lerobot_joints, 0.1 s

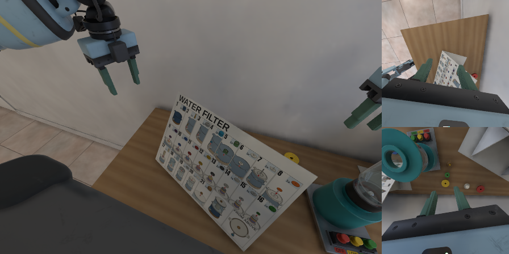R joints 128 41 -83 87 -82 104 -148, 554 -245 312, 0 1 -100, -28 96 1, 41. L joints 134 61 -85 106 -76 107 -63, 462 337 328, -1 0 -100, 94 -34 -1, 61. Torso joints 394. Base. Head 22 48. Camera 192 31 556, 62 25 -74, 37 -93 0
{"right_j1.pos": 128.5, "right_j2.pos": 40.6, "right_j3.pos": -82.8, "right_j4.pos": 86.8, "right_j5.pos": -82.0, "right_j6.pos": 104.4, "right_j7.pos": -148.5, "right_grip.pos": 37, "left_j1.pos": 134.4, "left_j2.pos": 61.4, "left_j3.pos": -84.6, "left_j4.pos": 106.2, "left_j5.pos": -76.0, "left_j6.pos": 107.2, "left_j7.pos": -62.8, "left_grip.pos": 56, "t1.pos": 394.1, "forward.pos": 0.0, "left.pos": 0.0, "turn_left.pos": 0.0, "pan.pos": 22.0, "tilt.pos": 47.9}

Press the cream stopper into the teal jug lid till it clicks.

{"right_j1.pos": 128.5, "right_j2.pos": 40.7, "right_j3.pos": -82.8, "right_j4.pos": 86.9, "right_j5.pos": -82.0, "right_j6.pos": 104.3, "right_j7.pos": -148.5, "right_grip.pos": 37, "left_j1.pos": 134.4, "left_j2.pos": 61.3, "left_j3.pos": -84.6, "left_j4.pos": 106.2, "left_j5.pos": -76.0, "left_j6.pos": 107.2, "left_j7.pos": -62.7, "left_grip.pos": 56, "t1.pos": 394.1, "forward.pos": -0.9, "left.pos": 21.9, "turn_left.pos": 0.6, "pan.pos": 22.0, "tilt.pos": 47.9}
